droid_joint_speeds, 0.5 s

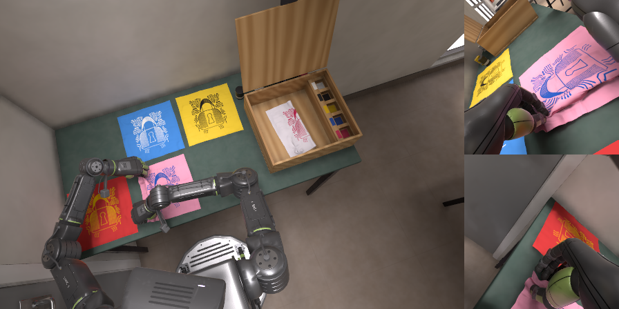R joints 59 10 -85 95 64 -55 -9, 351 143 15, 1 1 -100, -1 100 1, 18, tips 15 29 124, 21 65 126, 4 58 125, -12 59 122, -28 60 109. L joints 59 32 -63 69 96 -72 -66, 529 132 30, 0 0 -100, 2 100 0, 0, tips 15 -58 121, 22 -66 126, 3 -62 124, -13 -59 121, -27 -60 109. Torso joints 414. Base. Camera 100 -162 1194, 32 -8 -95, -33 -94 -3

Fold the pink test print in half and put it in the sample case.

[0.00, 0.04, 0.01, 0.03, 0.01, 0.00, -0.01, 1.00, 0.000, 0.012, 0.000, 0.000, -0.015, 0.000, 0.000, -0.015, 0.000, 0.000, -0.019, 0.000, 0.001, -0.015, 0.000, 0.00, 0.00, 0.00, 0.00, 0.00, 0.00, 0.00, 1.00, 0.000, 0.000, 0.000, 0.000, 0.000, 0.000, 0.000, 0.000, 0.000, 0.000, 0.000, 0.000, 0.000, 0.000, 0.000, 0.000, 0.000, 0.000, 0.000]
